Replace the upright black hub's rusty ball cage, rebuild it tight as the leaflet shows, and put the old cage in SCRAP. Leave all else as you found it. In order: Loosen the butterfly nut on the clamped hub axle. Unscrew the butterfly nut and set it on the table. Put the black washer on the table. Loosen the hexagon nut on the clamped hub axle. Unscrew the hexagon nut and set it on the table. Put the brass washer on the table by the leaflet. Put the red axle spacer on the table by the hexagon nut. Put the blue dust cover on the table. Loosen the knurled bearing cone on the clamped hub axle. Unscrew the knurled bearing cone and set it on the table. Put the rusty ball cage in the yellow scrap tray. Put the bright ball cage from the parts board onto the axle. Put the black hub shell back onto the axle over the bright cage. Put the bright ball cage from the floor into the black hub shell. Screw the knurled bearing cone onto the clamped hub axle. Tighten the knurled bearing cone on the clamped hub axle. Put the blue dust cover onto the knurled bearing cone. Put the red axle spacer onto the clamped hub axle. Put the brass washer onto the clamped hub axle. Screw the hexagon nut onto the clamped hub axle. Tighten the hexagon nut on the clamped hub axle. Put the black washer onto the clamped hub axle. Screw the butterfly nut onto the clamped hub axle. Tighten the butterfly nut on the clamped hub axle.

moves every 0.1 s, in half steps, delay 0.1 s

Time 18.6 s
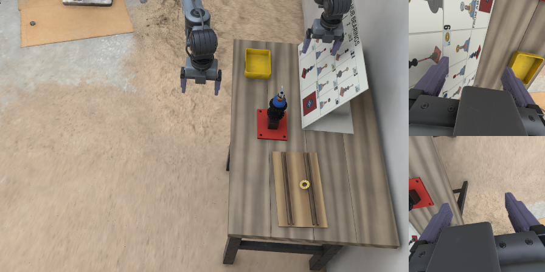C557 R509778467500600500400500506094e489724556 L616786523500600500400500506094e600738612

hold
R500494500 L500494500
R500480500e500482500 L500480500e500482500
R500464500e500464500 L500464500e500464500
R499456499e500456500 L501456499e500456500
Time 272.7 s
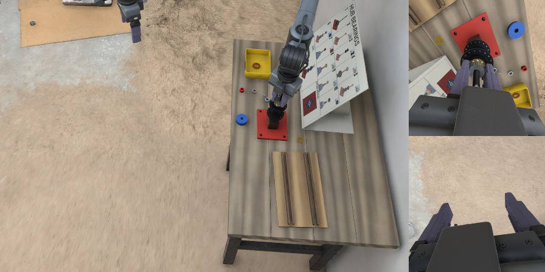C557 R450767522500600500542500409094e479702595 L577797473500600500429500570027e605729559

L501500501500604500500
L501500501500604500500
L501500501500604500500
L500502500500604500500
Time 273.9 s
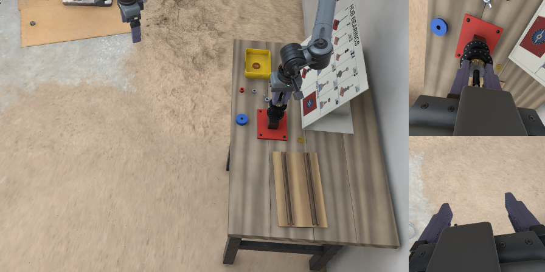C557 R450767522500600500542500409094e479702595 L578797474500600500600500501027e614727543

L500500500500520500500
L500500500500504500500
hold
L500500500500508500500
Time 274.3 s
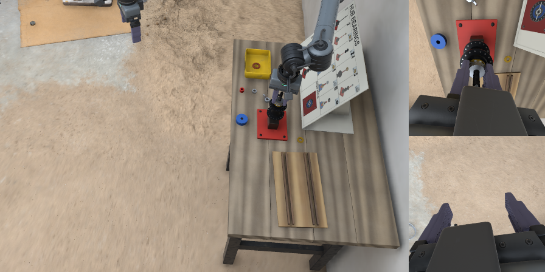C557 R450767522500600500542500409094e479702595 L578797474500600500597500474027e615726541

L500500500500544500500e500500503
L500500500500576500500e497500506
L500500500500556500500
hold
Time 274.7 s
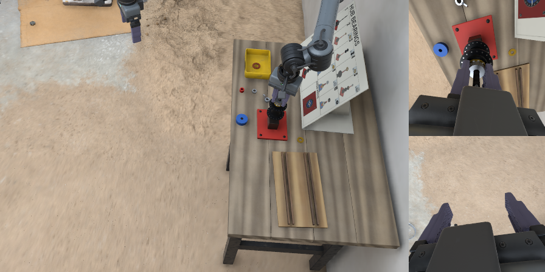C557 R450767522500600500542500409094e479702595 L578797474500600500584500447026e615726542

L500500500500508500500
Le497502503
hold
hold
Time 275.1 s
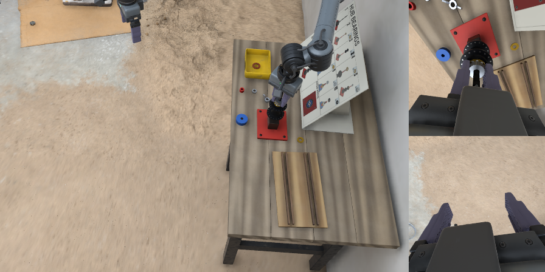C557 R450767522500600500542500409094e479702595 L578797474500600500580500440026e615726542

L500500500500502500514
hold
hold
hold
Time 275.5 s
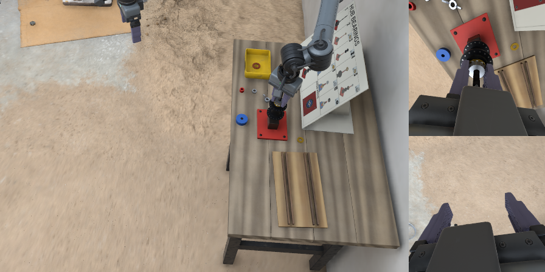C557 R450767522500600500542500409094e479702595 L578797474500600500580500439036e615727542

L500498500
L499480499e468506513
L497460497500494500500e425510532
L496438498499466501500e388508553
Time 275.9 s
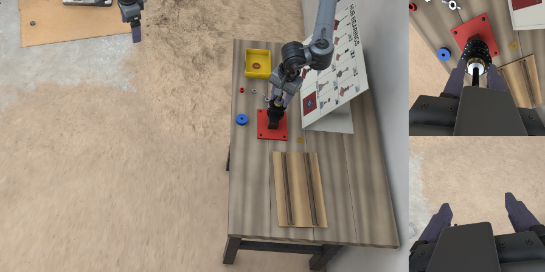C557 R450767522500600500542500409094e479702595 L578794473500600500580500439040e612727543

L497430503500436500517e388502559
L483444508501426499500e428496543
L463464507501426499500e471498525
L443488507501418499500
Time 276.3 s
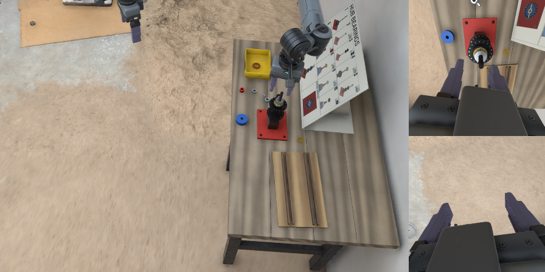C557 R450767522500600500542500409094e479702595 L574781474499600500598501480053e591728553

L433508511501410499500
L433528511499406499500
L442542511500406500500
L454554507500406500500
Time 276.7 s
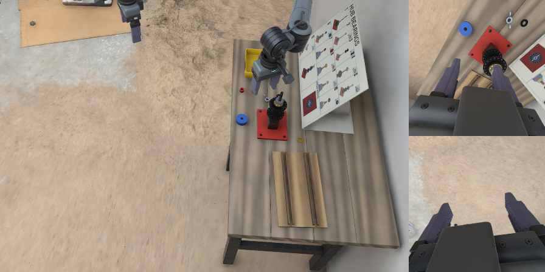C557 R450767522500600500542500409094e479702595 L560785476500600500589499546057e596728554

L460560504500404500500
L472566505499404501500
L477570505499406501500
L484572504500406500500
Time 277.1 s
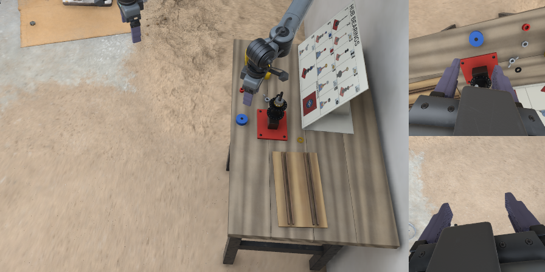C557 R450767522500600500542500409094e479702595 L553798477500600501536499593057e602728550

L484574501500406500500
L487574501499410499500
L493574501499414499500
L497564500499428501500
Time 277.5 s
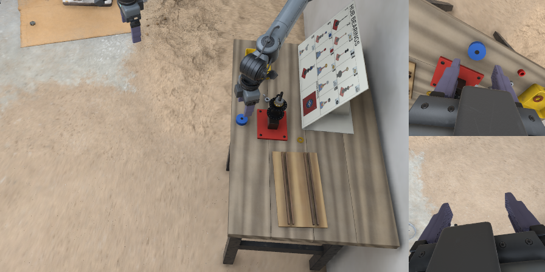C557 R450767522500600500542500409094e479702595 L550815478500600501468499595057e598728548

L499552501499446501500
L499536501499464499500
L500522500499478499500
L500510500
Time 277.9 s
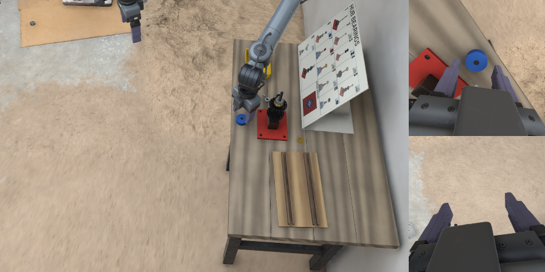C557 R450767522500600500542500409094e479702595 L550825478500600500435500576057e591727546

hold
hold
hold
L499510499
L500520497
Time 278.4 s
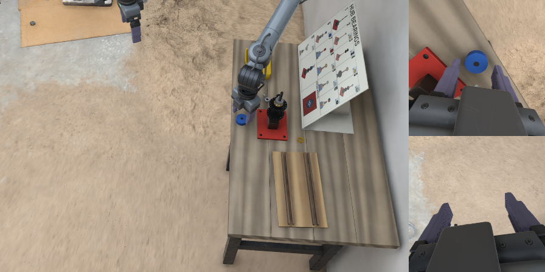C557 R450767522500600500542500409094e479702595 L550826478500600500433500575057e591727545

L500524497
L500526500
L500520500
L501512499
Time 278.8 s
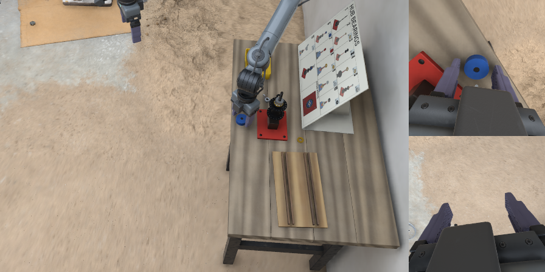C557 R450767522500600500542500409094e479702595 L550831478500600500434500575057e589726542

L503506500
hold
hold
L500500500500500500460
L500500500500500500460
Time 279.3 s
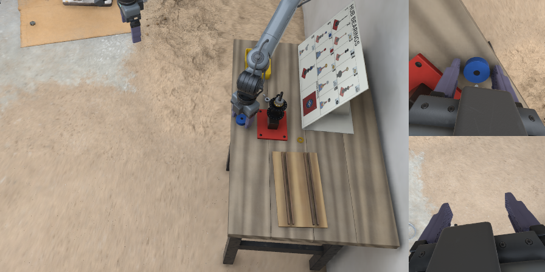C557 R450767522500600500542500409094e479702595 L550833478500600500434500575057e588725541

L500500500500500500460
hold
L500500500500500500460
L500500500500500500490
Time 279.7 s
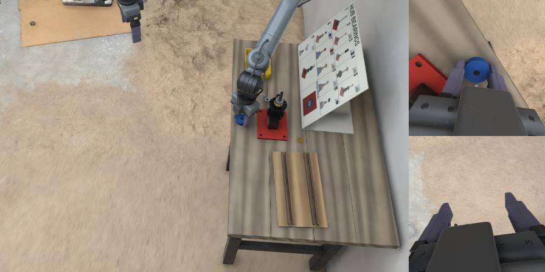C557 R450767522500600500542500409094e479702595 L550833478500600500434500575042e588725541

L500500500500500500490
L500500500500500500490
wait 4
L500480500
L500456500500498500500
L503428500500490500500e514510544
L506406500500482500500
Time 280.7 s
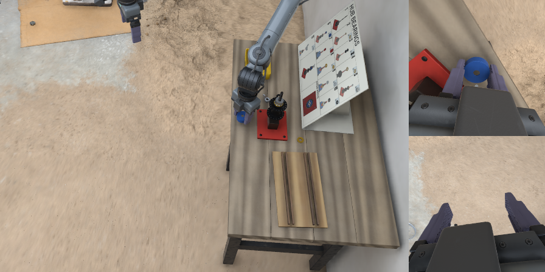C557 R450767522500600500542500409094e479702595 L550826478500600500432500574042e590726544

L510396499503478500500
L517396498501474499500
L523396495500472500500
L531398495500470500500
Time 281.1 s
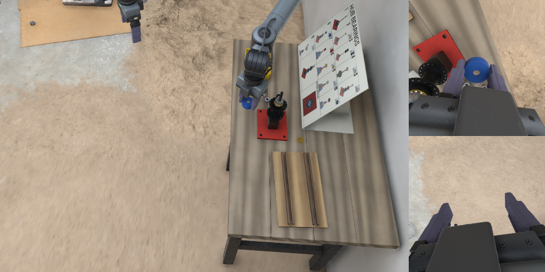C557 R450767522500600500542500409094e479702595 L553803477500600500420500561042e595728553

L547406492501470499500
L560418491501472499500
L568440491501474499500
L570462490501478499500
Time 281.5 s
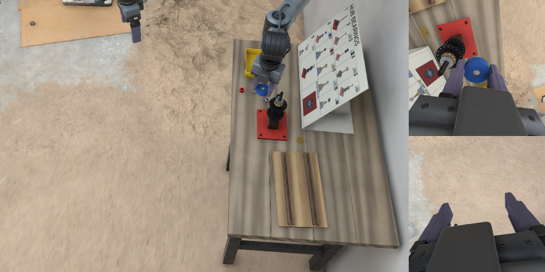C557 R450767522500600500542500409094e479702595 L565783475500600500408500540042e607729554

L563482491500484500500
L550494492500488500500
L534504495
L520506495500496500500
